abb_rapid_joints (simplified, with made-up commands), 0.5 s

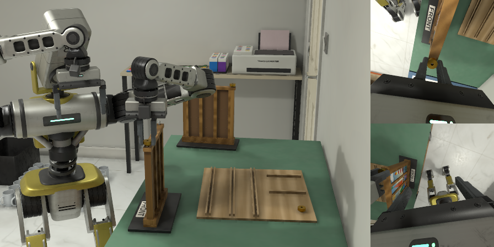R joints 143 6 -100 77 -38 98 -109, 339 31 374, 0 0 -100, 0 -100 0, 110. L joints 120 49 -89 104 -64 107 -145, 387 204 283, 1 -1 -100, 42 91 0, 23. Torso joints 358. Base. Camera 1708 -159 762, -90 33 -30, 34 94 -1
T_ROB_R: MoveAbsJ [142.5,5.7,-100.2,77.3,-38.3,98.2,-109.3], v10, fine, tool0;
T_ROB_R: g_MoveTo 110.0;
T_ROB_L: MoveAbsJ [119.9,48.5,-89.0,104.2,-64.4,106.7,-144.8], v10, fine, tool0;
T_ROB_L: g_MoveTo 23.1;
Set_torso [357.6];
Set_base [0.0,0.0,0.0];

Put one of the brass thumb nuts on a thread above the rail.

T_ROB_R: MoveAbsJ [142.5,5.7,-100.2,77.1,-38.3,98.3,-109.4], v10, fine, tool0;
T_ROB_L: MoveAbsJ [119.5,48.4,-88.7,103.9,-64.5,106.8,-155.4], v10, fine, tool0;
T_ROB_L: g_MoveTo 0.1;
